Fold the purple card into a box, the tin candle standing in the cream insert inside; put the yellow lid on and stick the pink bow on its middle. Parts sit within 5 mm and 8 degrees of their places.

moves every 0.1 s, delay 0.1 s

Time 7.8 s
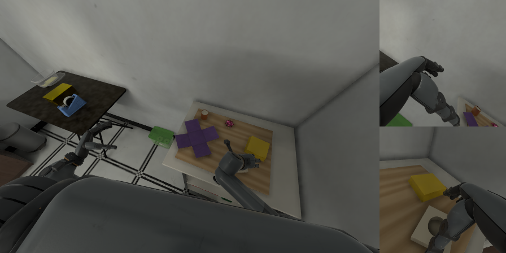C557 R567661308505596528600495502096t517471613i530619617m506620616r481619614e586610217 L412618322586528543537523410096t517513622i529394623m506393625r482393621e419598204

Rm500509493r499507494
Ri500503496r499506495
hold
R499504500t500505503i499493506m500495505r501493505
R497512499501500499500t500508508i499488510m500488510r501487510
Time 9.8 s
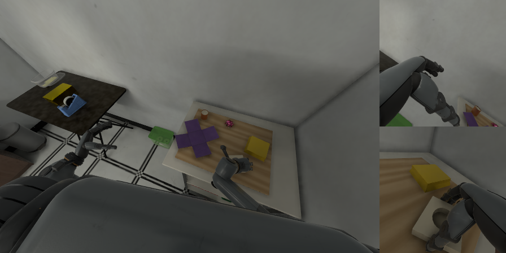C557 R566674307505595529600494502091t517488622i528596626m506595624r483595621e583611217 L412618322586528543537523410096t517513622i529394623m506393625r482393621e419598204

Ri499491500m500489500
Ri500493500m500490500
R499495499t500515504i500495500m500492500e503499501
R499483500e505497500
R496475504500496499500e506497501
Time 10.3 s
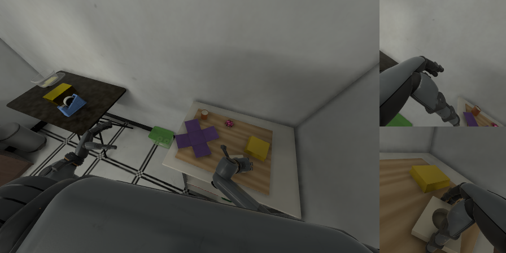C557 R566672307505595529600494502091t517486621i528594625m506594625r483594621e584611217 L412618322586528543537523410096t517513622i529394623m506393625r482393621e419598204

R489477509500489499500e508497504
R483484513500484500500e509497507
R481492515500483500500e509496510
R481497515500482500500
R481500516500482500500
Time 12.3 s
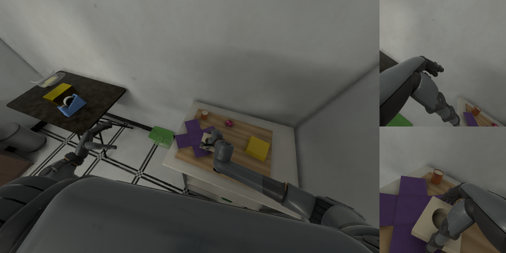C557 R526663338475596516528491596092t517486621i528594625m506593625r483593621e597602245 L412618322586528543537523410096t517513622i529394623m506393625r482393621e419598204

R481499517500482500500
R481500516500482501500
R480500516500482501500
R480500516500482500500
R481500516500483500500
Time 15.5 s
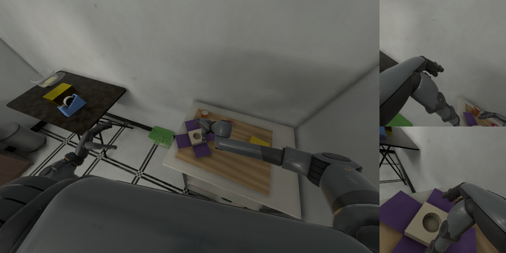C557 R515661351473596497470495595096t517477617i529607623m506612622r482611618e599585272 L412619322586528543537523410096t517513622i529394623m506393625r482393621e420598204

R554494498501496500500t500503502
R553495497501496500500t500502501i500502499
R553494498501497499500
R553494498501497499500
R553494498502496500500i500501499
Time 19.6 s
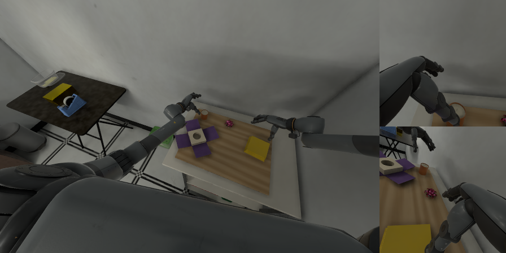C557 R602651347476597500452488587096t517481619i529610622m506613622r481613618e619545265 L518647394570569518496530405096t517513622i529394623m506393625r482393621e434609285

L524514499499514525500e511480532
L514511500499512522500
L508508501500510518500
L504505501500507514500
L501503501500505510500
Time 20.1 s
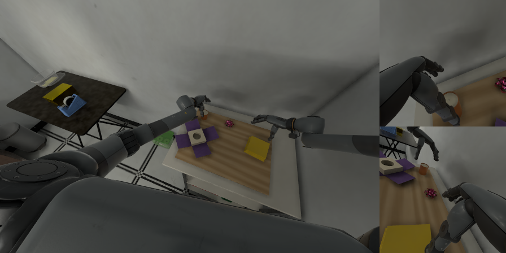C557 R602651347476597500452488587096t517481619i529610622m506613622r481613618e619545265 L527654393539592505464521409096t517513622i529394623m506393625r482393621e440599301

L500501500500503506500
L500500500
hold
hold
L501508498t500495501i499505501m500506500r501506500
L501517496t500489502i499511501m500511500r501511500
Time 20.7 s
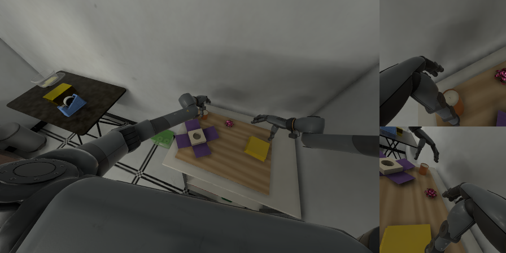C557 R602651347476597500452488587096t517481619i529610622m506613622r481613618e619545266 L527655393532595504459518410096t517512622i529394624m506393625r482393621e442596304

L501520496t500490501i499511501m500512500r501512500
L501518498t500488500i499512500m500512500r501512500
L500518499t500489500i499512500m500512500r501512500
L500515500t500488500i499511500m500512500r501512500
L499509500t500486500i499511500m500512500r501512500
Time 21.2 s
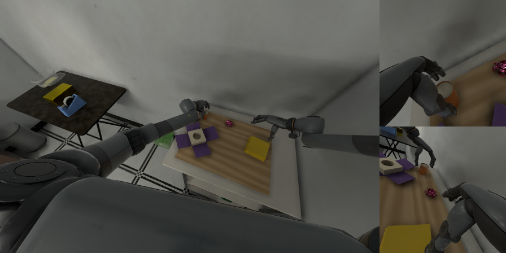C557 R602651347476597500452488587096t517481619i529610622m506613622r481613618e619545266 L527665392532595504459518410068t517496624i527412625m506411625r484411621e446598302

Lt500488500i499512500m500512500r501512500
Lt500490500i499511500m500512500r501511500
Lt500502500i500501500m500500499r500505500
Lt500497499i500500499m500499499
Lt501491499i500502499m500499499
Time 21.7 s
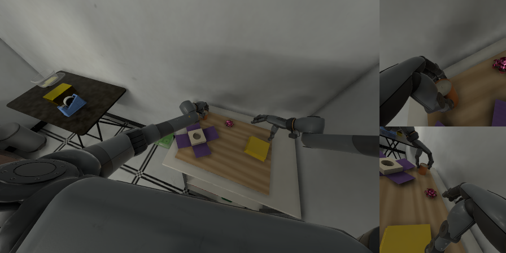C557 R602651347476597500452488587096t517481619i529610622m506613622r481613618e619545266 L527667392532594504459518410045t517486624i526424625m506424625r485428621e448598302

Lt501489499i500504499m500501500
Lt500491499m500502499
Lt500490499i499508499m500505499r500502500
hold
hold
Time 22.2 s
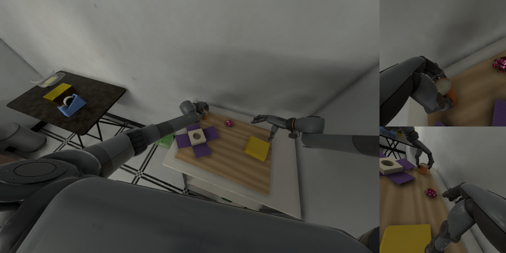C557 R602651347476597500452488587096t517481619i529610622m506613622r481613618e619545266 L527667392532595504459518410044t517483623i526423625m506422624r485428621e448598302

L500500500t501490499m500505500
hold
hold
hold
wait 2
L500487500
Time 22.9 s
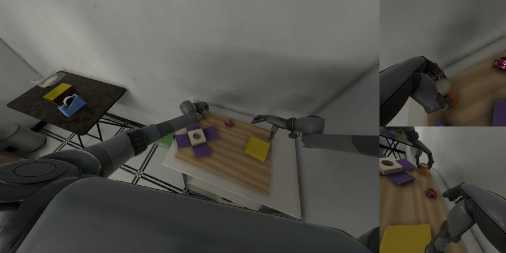C557 R602651347476597500452488587096t517481619i529610622m506613622r481613618e619545266 L527667392532595504459518410044t516484624i526424625m506423625r485430621e448598302

L499473498500501500500
L496469490501507500500
L492474479500513500500
L490484472500516500500
L490494469500518500500
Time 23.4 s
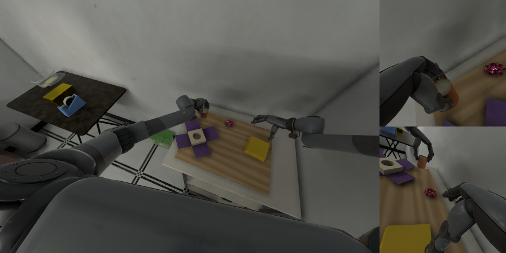C557 R602651347476597500452488587096t517481619i529610622m506613622r481613618e619545266 L525655386532595501449518416044t516484624i526424625m506423625r485430621e436596303

L490499468499519500500
L490499469499519499500t502489498i500506499m500504499
L489500469499518500500
L489500469499518500500
L490499469499519500500
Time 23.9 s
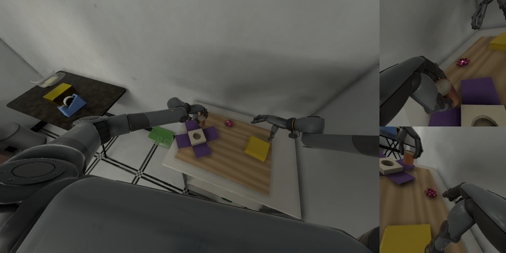C557 R602651346476597500452488587096t517481619i529610622m506613622r481613618e619545265 L519655369530595490424518438044t517484623i526424624m506423625r485430621e419586306

L490499469500519500500
L490499470500518500500
L491500471499517500500
L493503478499514500500
L495506485500509500500
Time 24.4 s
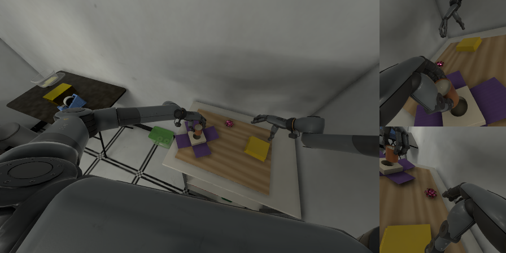C557 R602651347476597500452488587096t517481619i529610622m506613622r481613618e619545266 L513655352525595480408518466044t517484623i526424624m506423625r485430621e412578308

L497505493500504500500
hold
L500499500499501500500
hold
L501499500500500500500
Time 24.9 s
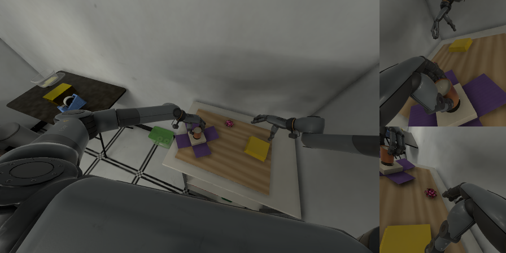C557 R602651347476597500452488587096t517481619i529610622m506613622r481613618e619545265 L512657350524595478406517472044t517484623i526424624m506423625r485430621e412579307

hold
hold
L500506500502500501500
L500511499503500502500
L499513499
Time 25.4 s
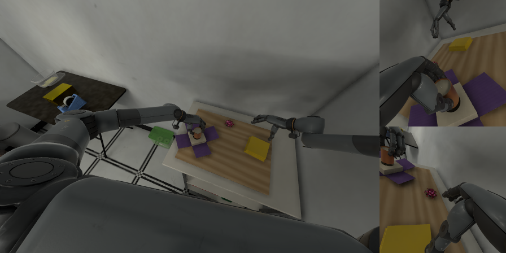C557 R602651347476597500452488587096t517481619i529610622m506613622r481613618e619545266 L512659350523595480406517472044t517484623i526424624m506423625r485430621e412579307

L499513500501500501500
L499513500
L500511499
L500506500
hold
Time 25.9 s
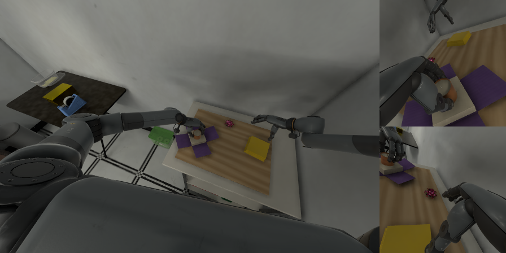C557 R602651346476597500452488587096t517481619i529610622m506613622r481613618e619545265 L512665349522596481405516472044t517484623i526424624m506423625r485430621e415582307

hold
hold
R500503495500496499500t500496497i501508495m500504497r500504497 Lt501495500i500503500m500502500
R500507489500491498500t500494497i501507495m500506496r499506496 Lt499500500i500501500m500501500
R500511485500487498500i501507495e499508501 L500498500t500501500i500499500m500499500r500499500
R500512483500485498500i501505496e499510500 Lt500501500i500498500m500498500r500498500e499496502
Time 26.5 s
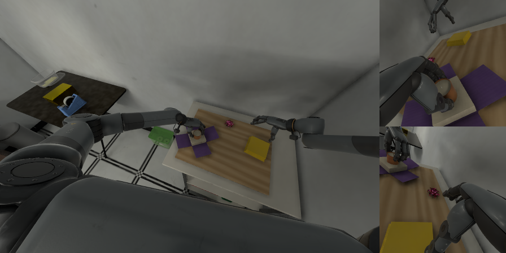C557 R602653344478597499446489583096t517478617i530613621m506616619r481616616e619545266 L512665350522596481405516472045t517485624i526424625m506423625r485430621e415582307

R499513481500484497500i500504496e500511499 L500498500t500501500i500497500m500497500r500497500
R499513481500483497500e499511500 L499495500t500502500i500497500m500497500r500496500
R499514480500483497500 L499485500t500508500i501492500m500492500r499488500
R500512482500485498500 L498474501500499499500t500512500i501487500m500488500r498482500
R500510486500488498500 L491470505500496499500t500516500i502484500m500484500r498480500
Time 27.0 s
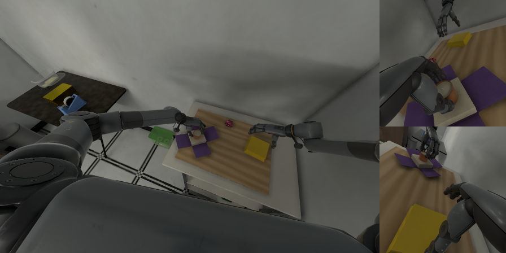C557 R602660334484598493423492563096t517476616i530617617m506619618r481619614e618551266 L512662350522596482405516472054t517489624i527419625m506418625r485423621e413580307

R499507490500491498500 L480471510499492498500t500516499i501486500m500483499r498480500
R499504494500495499500 L469482515498488497500t500514498i501486498m500485499r499484500
L461493519497485496500
L458498520497483496500e478491486
L459498521498483496500i500498500e480490486
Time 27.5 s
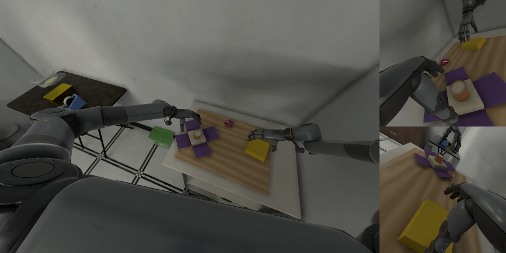C557 R602663329487599492415493552096t517476616i530617616m506619618r481619614e618553267 L500650356529594484413519455096t517511622i529396623m506394624r482394622e402573303

L459498521498483496500e483492486
L459498521498483496500e485495486
L459498521498483496500e486495486
L459498520498483496500e488495488
L460498520497484496500e490495489
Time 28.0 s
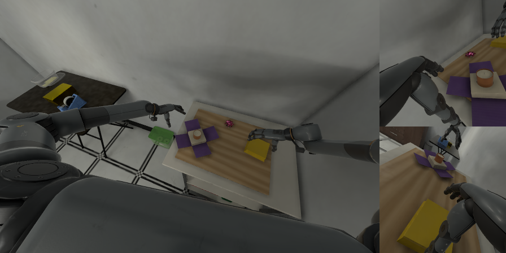C557 R602663329487599492415493552096t517476616i530617616m506619618r481619614e618553267 L476649370542591492436523427096t517513622i529394623m506393624r482394622e391568294

L462498519498485496500e492497490
L469498515499487497500
L478499511499491498500
L489500505499495499500
L497500502
